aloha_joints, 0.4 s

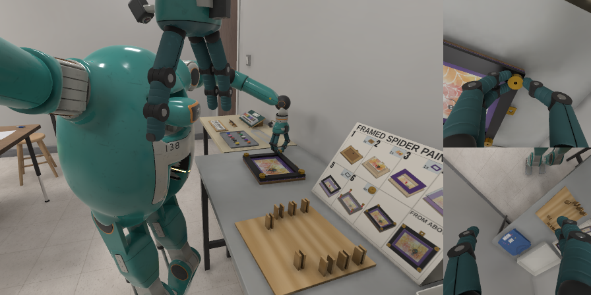R joints 94 80 -48 107 115 -115 -34, 370 -287 1195, 0 0 -100, 0 100 0, 126, tips 0 -75 146, 12 74 147, -12 74 147. L joints 3 87 -20 86 -90 65 52, 313 601 803, 3 -2 -100, 57 82 0, 17, tips 0 17 145, 12 -17 146, -12 -17 146. Torso joints 487. Base. Camera 529 -545 1264, -39 84 -37, 91 42 -1
[0.057, 1.527, -0.340, 1.502, -1.571, 1.134, 0.913, 0.13, 0.000, 0.017, 0.145, 0.012, -0.017, 0.146, -0.012, -0.017, 0.146, 1.648, 1.398, -0.835, 1.860, 2.002, -2.007, -0.589, 1.00, 0.000, -0.075, 0.146, 0.012, 0.074, 0.147, -0.012, 0.074, 0.147, 0.487, 0.000, 0.000, 0.000]

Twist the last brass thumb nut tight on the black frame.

[0.064, 1.530, -0.350, 1.501, -1.564, 1.130, 0.055, 0.01, 0.000, 0.008, 0.141, 0.012, -0.011, 0.144, -0.012, -0.010, 0.144, 1.648, 1.397, -0.835, 1.860, 2.002, -2.007, -0.589, 1.00, 0.000, -0.075, 0.146, 0.012, 0.074, 0.147, -0.012, 0.074, 0.147, 0.487, 0.000, 0.000, 0.000]
